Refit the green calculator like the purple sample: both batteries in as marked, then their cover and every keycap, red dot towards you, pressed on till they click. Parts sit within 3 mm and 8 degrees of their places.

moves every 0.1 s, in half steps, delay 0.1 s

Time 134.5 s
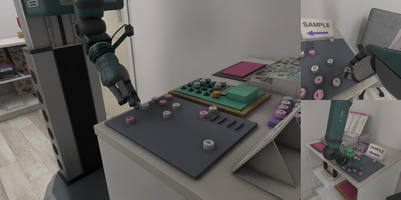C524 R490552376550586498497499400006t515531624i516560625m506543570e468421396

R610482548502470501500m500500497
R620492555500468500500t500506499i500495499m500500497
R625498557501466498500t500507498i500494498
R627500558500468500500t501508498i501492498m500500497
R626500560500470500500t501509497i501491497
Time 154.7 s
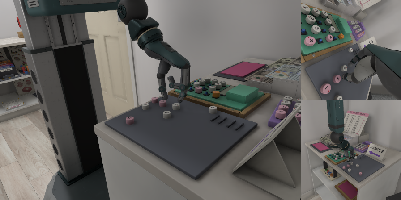C524 R512555381490598482588500452014t515526625i515567625m506544574e481416409

R503520499
Ri501494500
Rt501504499i501496499
Rt501508498i501493498m500500498
Rt501510497i501491497m500500497
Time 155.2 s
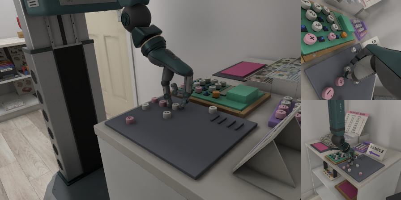C524 R512559381490598482588500453006t515532625i516563626m506544574e482419409

R500494500t501507498i501494498
R502470501t500504499i500496499m500500497
R507448510500498500500m500500497
R526452549500486500500m500500497
R548470592500474500500m500500497
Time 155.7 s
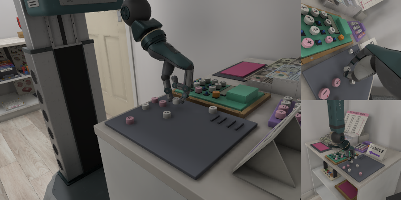C524 R514552382491598481589500454006t515533625i515563625m506544569e481412413

R566488620500466500500i501495499
R572496627500464500500t501506498i501494498m500500498
R572500632500464500500t501507498i501493498m500500498
R569502628502466501500t501508498i501492498m500500497
R555512602502474501500t501509497
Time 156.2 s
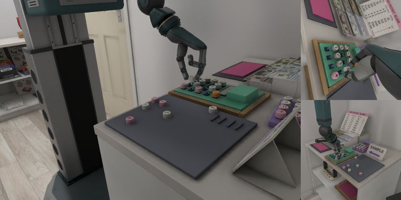C524 R530549412496598479598500483005t515533624i515562625m506544566e492410432

R535520569501482498500t501510497i501490497m500501498
R517516534m500501498
R509506515t501506498i501493498
Rt501503499i501496499m500500501
Rm500499502
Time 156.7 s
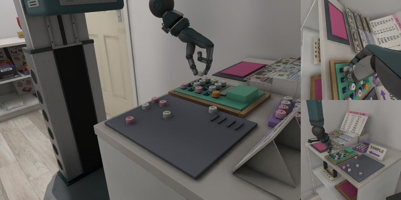C524 R537552424499598479600499493006t515533624i515562625m507545563e496413437

Rt500504499m500499503
Rt500505499
R499508502
R499520502
R500522500t500502499i500498499
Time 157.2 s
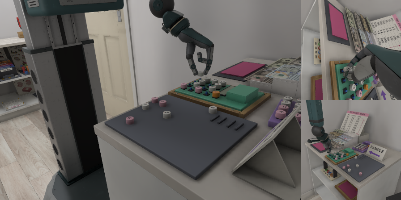C524 R537553424499598479600499493006t515532624i516562625m507544566e497414437

Rt500499500i500499500
Rt500498500i500502500
Rt500496500i500504500
R500500500
Ri500502500m500500501
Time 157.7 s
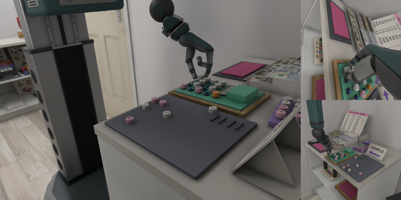C524 R537555424499598479600499493009t515530624i516564625m507544566e498416437

Rm500500502
Rm500501504
R500490500i499500500m500501504
R500472500
R492468490499502502500t500498500i499501500m500500502
R480480471499506502500i500501500m500500502
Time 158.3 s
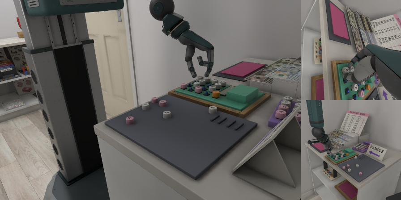C524 R537552424499598479600499493013t515528624i515566625m507545570e495412437

R464494444497512501500
R448498417496518500500m499500502
R435498398494522499500
R429498391493524501500
R428498388495526502500m500499501
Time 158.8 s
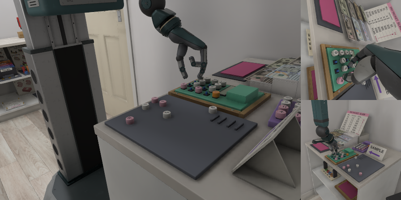C524 R526550408496597476598499481015t514526624i515568625m506545573e490411427

R427498385495526502500
R425496384492524503500
R426498387492524503500m500500501
R439506406495520502500
R458520437497512503500
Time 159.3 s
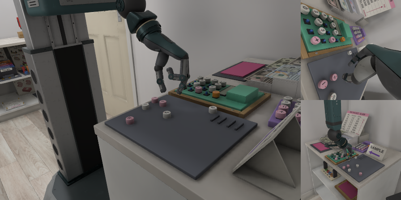C524 R508549380489596473592499460014t514526624i515568625m506544574e478411411

R477524468497506501500
R491514487
hold
hold
hold
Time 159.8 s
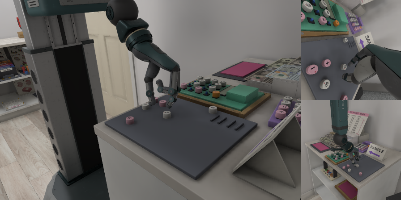C524 R503553372486595472589499454015t514526624i515568625m506544574e475414405

R510508493500498500500
R520518489
R519526491
R511528496500498500500t501504500i500495500
R503520499
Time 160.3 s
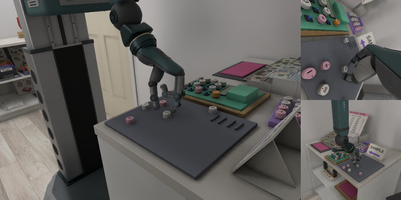C524 R506557370487595472589500455014t514526624i515568625m506544574e478419404

Rt500504500i500495500
Rt500504500i500496500
hold
Rt501500500i500497499
Rt501504499i501494498m500500498
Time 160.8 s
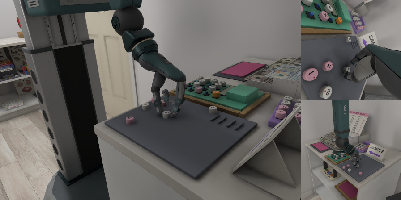C524 R506559370487595472590500456007t515531624i515562626m506544574e478420404

Rt501508498i502490497m500500497
R500496500t500510497
R500478500t500511497i501491497m500500497
R502458505i501491497m500500497
R524454529500490500500m500500497
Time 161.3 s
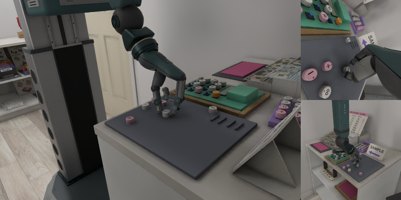C524 R506556370487595472590499456006t515531624i516560625m506544571e477416405

R549462557500482500500t501510497m500500497
R571478581500474500500
R578492593502472501500m500500497
R584500596502470501500
R585500598500470500500m500500497
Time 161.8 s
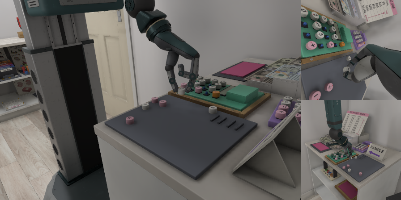C524 R521549387492595470596500473006t515531624i516560625m506544567e485411419

R585500598500470500500
R578502593500472500500m500500497
R560512571501480498500
R536520545501490498500
R517516521
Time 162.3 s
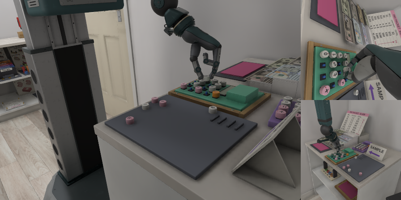C524 R539551408499595468600500495006t515532624i516560625m506544563e494414430

R507506510500498500500
hold
hold
R500500500
hold
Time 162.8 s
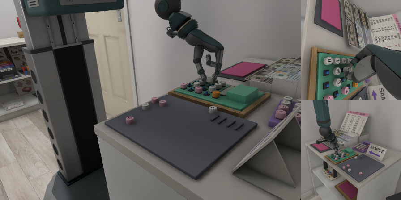C524 R541552410499595469600500497006t515532624i516560625m506544563e495415431

R500506500
R503518499
R503522499t501505499i501495499
Rt500499500i500499500
Rt500498500i500502500
Rt500497500i500503500
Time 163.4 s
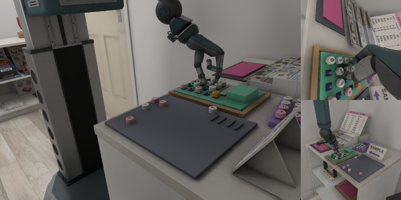C524 R541555409499595469600500497007t515530624i516561626m506544563e496418430

Rt500498500
hold
Ri499502500m500498503
Ri499502500m500499507
R500490500m500500505
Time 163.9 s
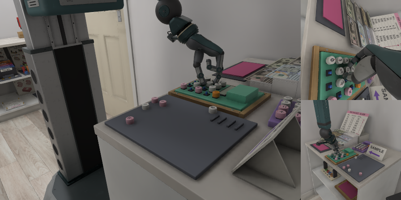C524 R541555409499595469600500497011t515528624i515565626m506543564e496418430

R500472500i500501500m500500504
R485468493500504500500t500498501i500501500m500500502
R462480483502510501500m500500502
R430494466503518499500t500499500m500500502
R398498449503526499500m500500502
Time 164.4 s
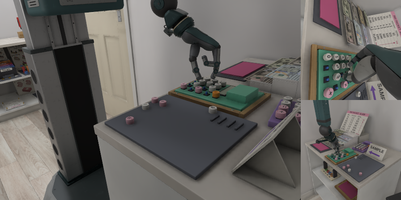C524 R533550406497595470600500490014t515526625i515567626m506543570e492412428

R376496439503532499500m500500502
R367496435504536500500m500500502
R366496432504540500500m500500502
R366498432504542500500m500500502
R386506441503536499500m500501502
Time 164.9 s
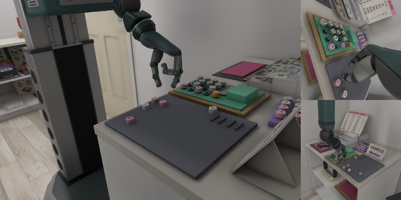C524 R501549391489596476591500459013t515527624i515567626m507543573e479409412

R420520459500526500500
R454524475500514500500
hold
hold
hold
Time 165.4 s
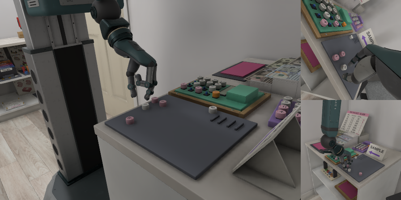C524 R490553386487597478585499448014t515527624i515567626m507543574e474413405

hold
hold
R510510492500498500500
R519518487
R518526490
R509528495500498500500t500505500i500494500
